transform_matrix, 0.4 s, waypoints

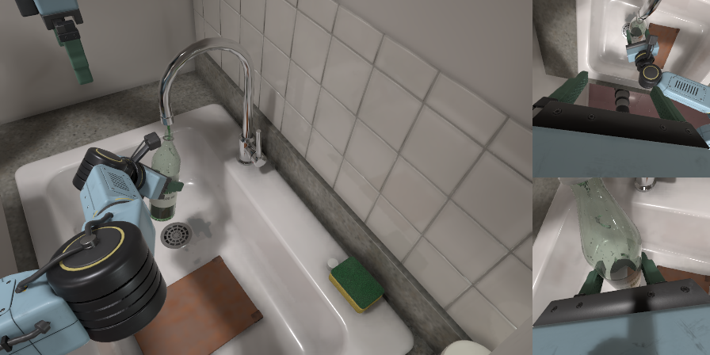R 500 63 56, 59 30 -75, 47 -88 1, 59. L 409 106 371, 0 0 -100, 0 -100 0, 110. Camera 365 -490 709, 39 52 -76, 84 -53 7
right matrix: 0.659 0.467 0.590 0.500 0.357 -0.884 0.301 0.063 0.662 0.013 -0.749 0.056; gripper: 0.059
left matrix: 1.000 0.001 0.000 0.409 0.001 -1.000 0.000 0.106 0.000 0.000 -1.000 0.371; gripper: 0.110

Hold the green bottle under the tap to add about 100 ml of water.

right gripper: 0.051
